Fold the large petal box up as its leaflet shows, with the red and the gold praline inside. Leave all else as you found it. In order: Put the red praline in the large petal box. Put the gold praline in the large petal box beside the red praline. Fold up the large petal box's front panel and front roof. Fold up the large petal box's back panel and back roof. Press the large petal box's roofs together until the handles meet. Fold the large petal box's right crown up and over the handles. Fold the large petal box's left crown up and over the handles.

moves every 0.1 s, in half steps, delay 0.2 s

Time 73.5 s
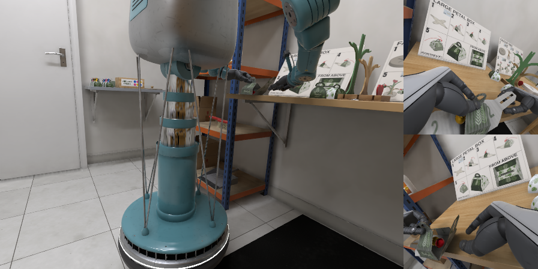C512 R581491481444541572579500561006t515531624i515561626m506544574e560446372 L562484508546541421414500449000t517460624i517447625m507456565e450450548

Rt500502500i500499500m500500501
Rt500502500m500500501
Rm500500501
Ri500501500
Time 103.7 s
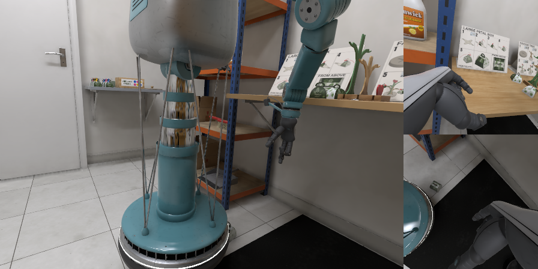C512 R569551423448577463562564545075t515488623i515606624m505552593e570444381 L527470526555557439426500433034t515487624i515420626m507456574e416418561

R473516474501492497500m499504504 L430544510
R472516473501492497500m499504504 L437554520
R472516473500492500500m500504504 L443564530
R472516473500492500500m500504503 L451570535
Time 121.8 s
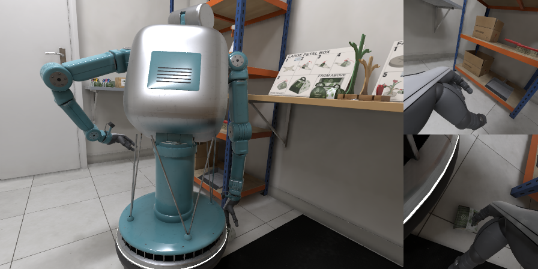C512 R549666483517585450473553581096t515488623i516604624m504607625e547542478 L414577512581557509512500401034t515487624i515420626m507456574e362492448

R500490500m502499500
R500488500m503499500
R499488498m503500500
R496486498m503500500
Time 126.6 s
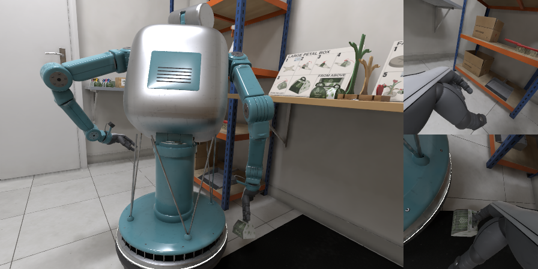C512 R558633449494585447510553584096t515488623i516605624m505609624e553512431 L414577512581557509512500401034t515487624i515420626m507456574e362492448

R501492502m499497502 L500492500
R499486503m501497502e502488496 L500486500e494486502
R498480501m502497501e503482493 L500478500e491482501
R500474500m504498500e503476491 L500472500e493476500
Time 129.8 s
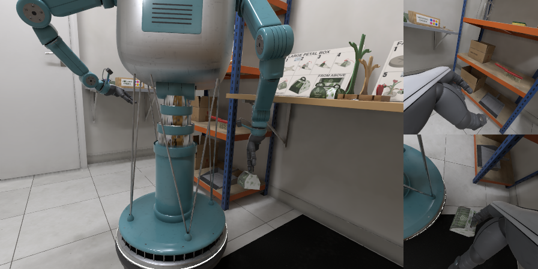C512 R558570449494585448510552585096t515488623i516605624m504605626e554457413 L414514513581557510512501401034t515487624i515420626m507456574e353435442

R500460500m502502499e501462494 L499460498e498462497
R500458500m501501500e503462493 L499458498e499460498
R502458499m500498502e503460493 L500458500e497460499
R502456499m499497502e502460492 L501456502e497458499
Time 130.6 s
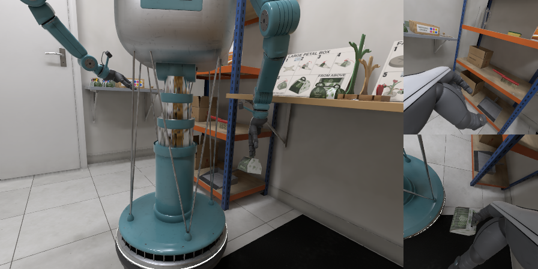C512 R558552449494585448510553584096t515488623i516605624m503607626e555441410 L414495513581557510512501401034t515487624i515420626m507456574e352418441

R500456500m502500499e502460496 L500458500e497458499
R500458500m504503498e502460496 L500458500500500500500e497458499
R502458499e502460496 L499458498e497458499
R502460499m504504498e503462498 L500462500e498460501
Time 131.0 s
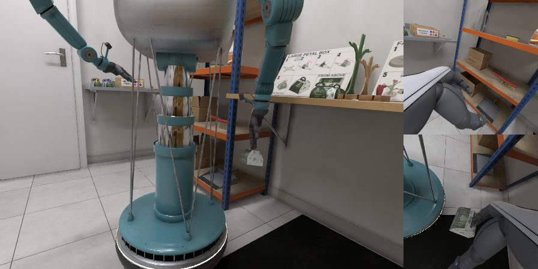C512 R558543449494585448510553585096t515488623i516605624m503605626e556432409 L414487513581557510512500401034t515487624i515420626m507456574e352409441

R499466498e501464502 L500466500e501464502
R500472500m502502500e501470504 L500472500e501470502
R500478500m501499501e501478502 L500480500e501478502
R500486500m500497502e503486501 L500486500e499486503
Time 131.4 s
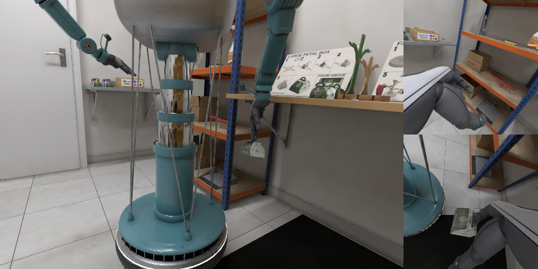C512 R558536449494585448510553584096t515488623i517606624m505609624e556425409 L414479512581557510512500401034t515487624i515420626m507456574e352401441

R498492501m499497502
Rm498496502
Rm498495502
Rm499494501
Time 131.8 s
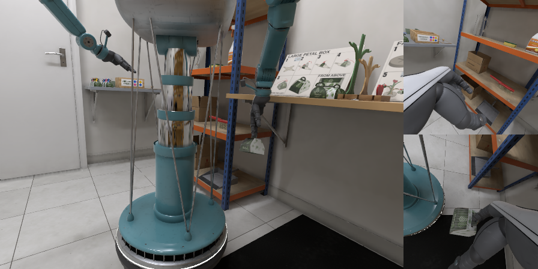C512 R558533449494585448510553584096t515488623i516605624m504608626e556423409 L414477512581557510512500401034t515487624i515420626m507456574e352400442

Rm501497500
Rm503501499
Rm504503498
Rm504503498
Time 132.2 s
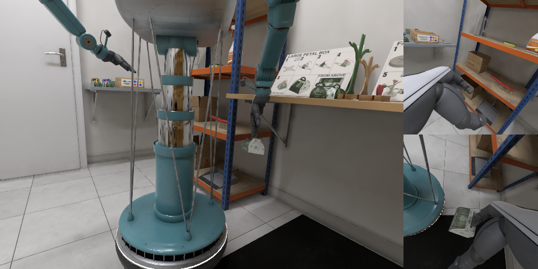C512 R558533449494585448510553584096t515488623i516605624m503604626e556423409 L414477512581557510512500401034t515487624i515420626m507456574e352400442

Rm504503498
hold
Rm502501500
Rm500499501
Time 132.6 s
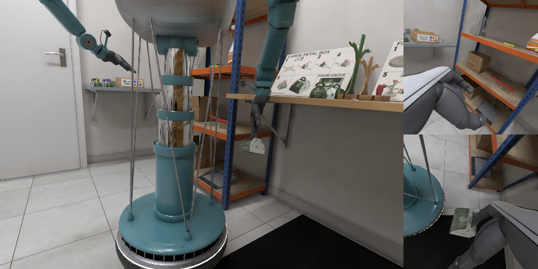C512 R558533449494585448510553584096t515488623i517606624m505608624e556423409 L414477512581557510512500401034t515487624i515420626m507456574e352400442

Rm499497502
R500496500m498497502 L500496500
R500486500m498497502e507486500 L500484500e498484504
R500472500m499496501e508472502 L500472500e496468505
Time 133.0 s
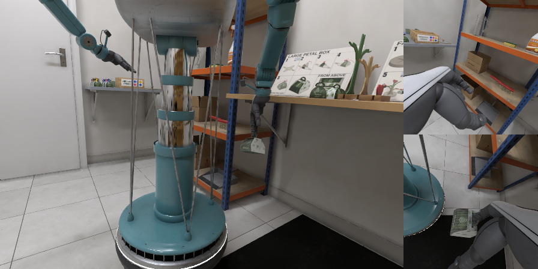C512 R557533449494585448510553584096t515488623i516605624m504607625e556423409 L414477512581557510512500401034t515487624i515420626m507456574e352399442

R502460499e507460500 L500460500e496458505
R503450501m502498500e507456496 L500450500e495450503
R500444500m504500499e506452491 L500444500e493446500
R498450501m504503498e504456495 L500452500e496452501
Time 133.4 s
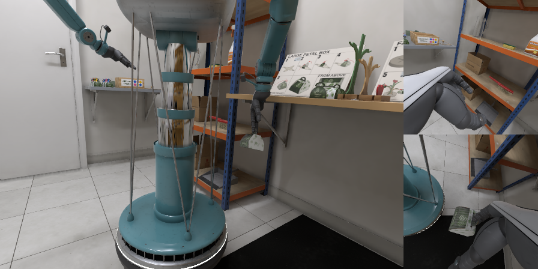C512 R558526449494585448510553584096t515488623i516605624m502605626e558415408 L414470513581557510512500401034t515487624i515420626m507456574e351391443

R500458500m504503498e503460498 L500458500e498458501
R500460500m503503498e504462499 L500460500e498460501
R500462500e503462501 L500462500e500462500
R500460500m501500501e503460501 L500460500e498458501
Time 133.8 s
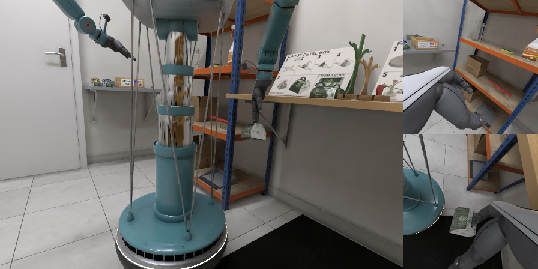C512 R558516449494585448510553584096t515488623i517605624m505608624e559406407 L414459513581557510512500401034t515487624i515420626m507456574e350381443

R500458500m500497502e502458499 L500458500e498456501
R500458500m499497502e502458499 L500458500e498456501
R500458500m498496502e503460501 L500460500e499458503
R500458500m498495502e506460501 L500460500e499458503
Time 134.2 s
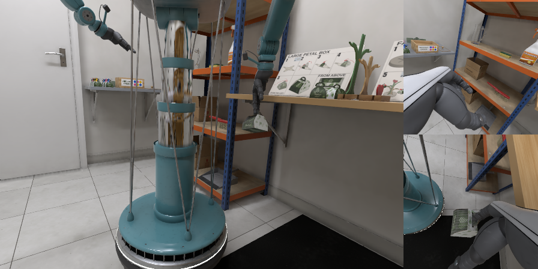C512 R558507449494585448510553584096t515488623i517605624m505608625e559397407 L414450512581557510512500401034t515487624i515420626m507456574e350372443

R500464500e503462505 L500464500e499460503
R500476500m501496500e501470509 L500476500e503470505
R500490500m503500499 L500490500
Rm504503498
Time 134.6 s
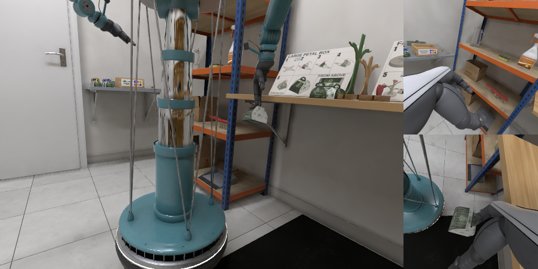C512 R558499449494585448510553584096t515488623i516604624m502605627e560389408 L414443512581557510512500401034t515487624i515420626m507456574e350364444

Rm504503498
Rm504503498
Rm503502499
Rm502501500
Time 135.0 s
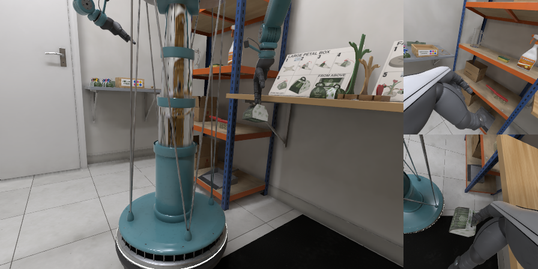C512 R558498449494585448510553584096t515488623i517605624m505607625e560388408 L414442512581557510512500401034t515487624i515420626m507456574e350364444

Rm501499501
Rm499497502
Rm498497502
Rm498497502
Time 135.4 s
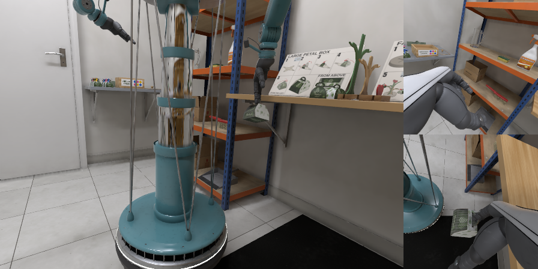C512 R558498449494585448510553584096t515488623i517605624m505608624e560388408 L414442512581557510512500401034t515487624i515420626m507456574e350364444

Rm499496501
hold
Rm502497500
Rm503500499
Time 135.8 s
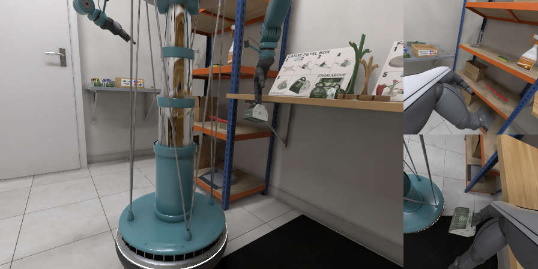C512 R558498449494585448510553584096t515488623i516605624m502606626e560388408 L414442512581557510512500401034t515487624i515420626m507456574e350364444

Rm504502498
Rm504503498
Rm504503498
Rm503502499
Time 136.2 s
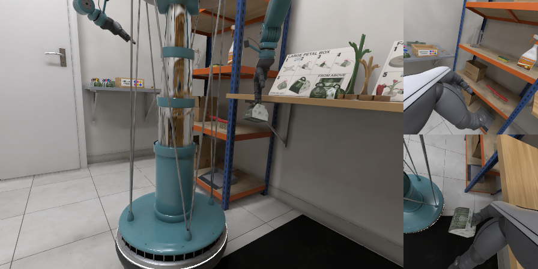C512 R558498449494585448510553584096t515488623i517605624m505607624e560388408 L414442512581557510512500401034t515487624i515420626m507456574e350364444

Rm501501501
Rm500497502
Rm498497502
Rm497496502
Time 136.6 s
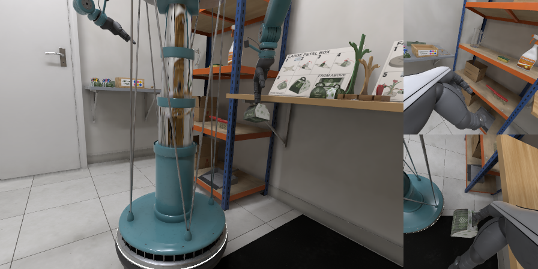C512 R558498449494585448510553584096t515488623i517605624m505609625e560388408 L414442512581557510512500401034t515487624i515420626m507456574e350364444

Rm497495502
Rm499495501
R498496501m501496500
R498488501500502500500m504500499
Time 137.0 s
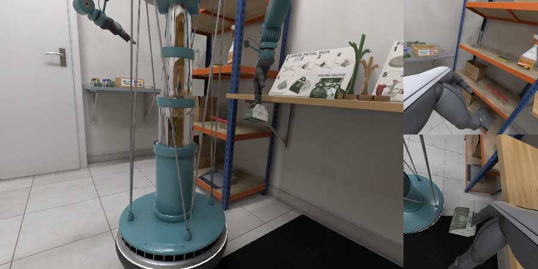C512 R558498449494585448510553584096t515488623i516604624m502605626e560388408 L414442512581557510512500401034t515487624i515420626m507456574e350364444

R498476504502504499500m504503498
R496464508503508498500
R494450509505510497500m504504498
R491436511507512496500m503504499
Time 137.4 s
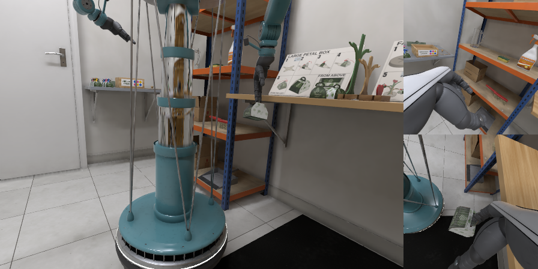C512 R557494450493586449512552585096t515488623i516605624m504605625e559386405 L414442512581557510512500401034t515487624i515420626m507456574e350364444

R492428513507514496500m503503500
R490426514509516496500m501499501
R495428518509516496500m500497502
R501434523508514494500m499496502e497476478
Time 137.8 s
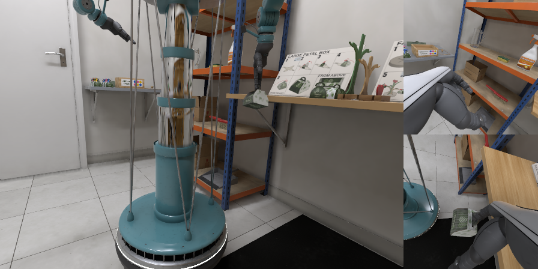C512 R555480452491588454522547586096t515488623i517605624m506610624e555380396 L414442512581557510512500401034t515487624i515420626m507456574e350364444

R509442532508514494500m498496502e512484490
R520452542508514494500m498494501e506496498
R530464549510514493500m498494501e501510509
R535474556510514493500m500496500
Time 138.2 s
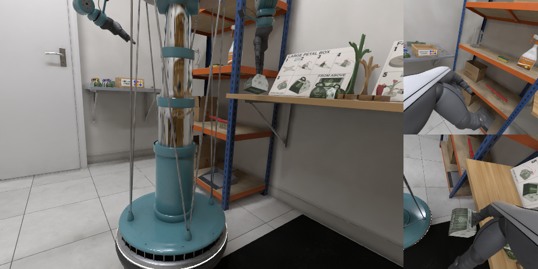C512 R556467458490592461533540585096t515488623i516604624m503607626e555377393 L414442512581557510512500401034t515487624i515420626m507456574e350364444

R541484559507514493500m502499499
R545494561506514494500m504502498
R546500563507514496500m504504498
R549504563505512497500m504506498
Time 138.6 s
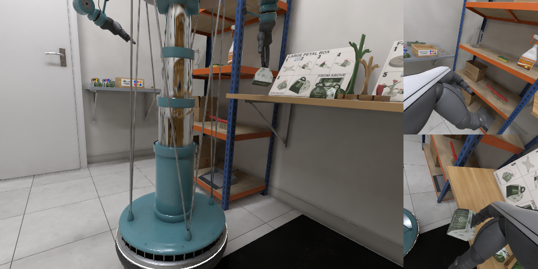C512 R564462471490594468544533584096t515488623i516604624m503604626e556383399 L414442512581557510512500401034t515487624i515420626m507456574e350364444

R548508562504512495500m503505499
R548508562504512495500m503502501
R547508560504512495500m501497502
R543508558504510495500m500496502
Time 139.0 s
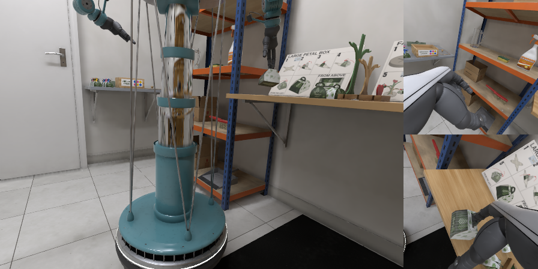C512 R574463484490595472553529580096t515488623i517605624m505610624e559390410 L414442512581557510512500401034t515487624i515420626m507456574e350364444

R539510551502508496500m499496501
R534512545503508498500m498495501
R529514536m498494501
R523516528502502499500m498493501
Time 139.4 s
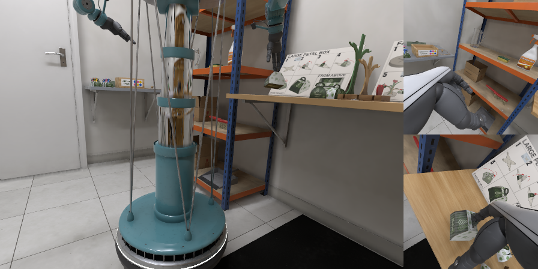C512 R583465496490596475559526577096t515488623i516604624m504608625e562395421 L414442512581557510512500401034t515487624i515420626m507456574e350364444

R517514522m500495500
R514512517m502497500
R508510512m504502499
R504506507m504505499
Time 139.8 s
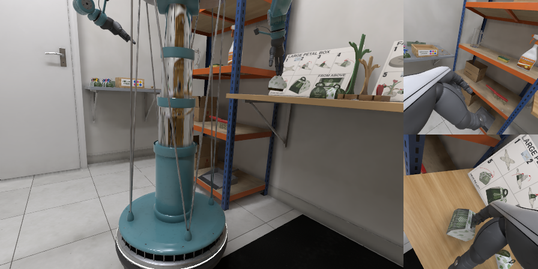C512 R588469502490597476560525576096t515488623i516604624m502603626e564397427 L414442512581557510512500401034t515487624i515420626m507456574e350364444

R502502503m504507499
R501500502m504506499
Rm503505499
Rm501501500
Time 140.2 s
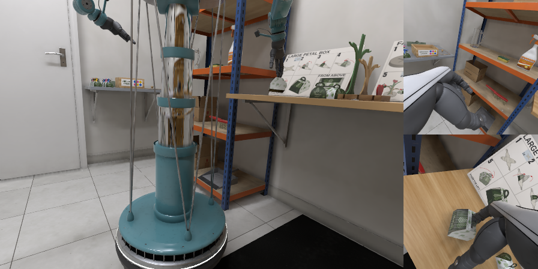C512 R589470504490597476560525576096t515488623i517605624m505608625e564397428 L414442512581557510512500401034t515487624i515420626m507456574e350364444

Rm499496502
Rm498494502
Rm497492501
Rm497492501
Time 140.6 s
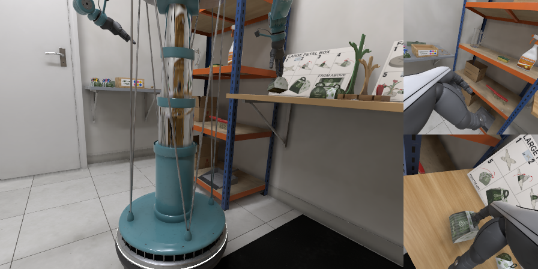C512 R589470504491597476560525576096t515488623i516605624m505610625e564397428 L414442512581557510512500401034t515487624i515420626m507456574e350364444

hold
Rm501496501
Rm504500500
R500502500m504504499
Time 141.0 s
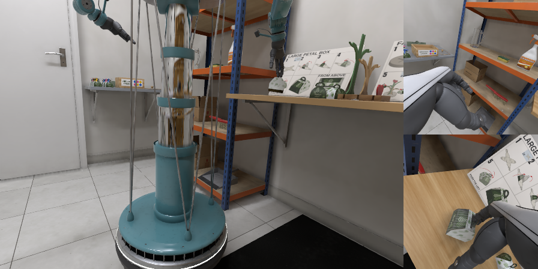C512 R589470504491597476560525576096t515488623i516604624m501603626e564397428 L414442512581557510512500401034t515487624i515420626m507456574e350364444

R500504500502500499500m504506499
R499506498505500497500m504507498
R499508496508500497500m504507498
R498510494509500496500m503504499
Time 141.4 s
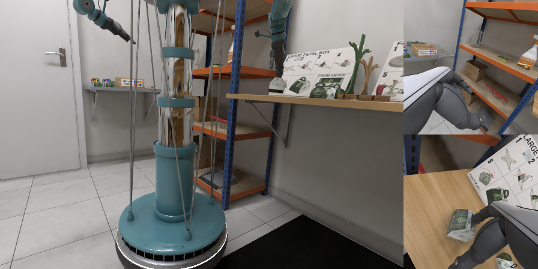C512 R589471504492597477560523576096t515488623i517605624m505608625e563398427 L414442512581557510512500401034t515487624i515420626m507456574e350364444

R498512494512500497500m501499500
R498514494512500497500m499495501
R498514494511500495500m498495501
R497514495511500495500
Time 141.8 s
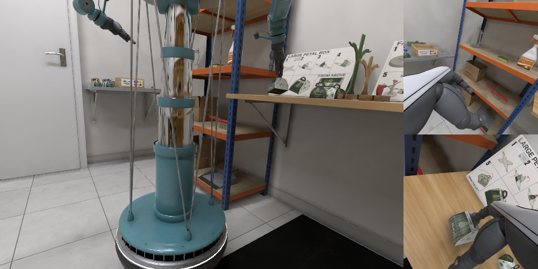C512 R589473503493599484561516578096t515488623i517605624m506611624e560397424 L414442512581557510512500401034t515487624i515420626m507456574e350364444

R497512495509500496500
R498512494508500497500m500495502
R499512496506500498500m501495502
R498512497506500498500m501495502
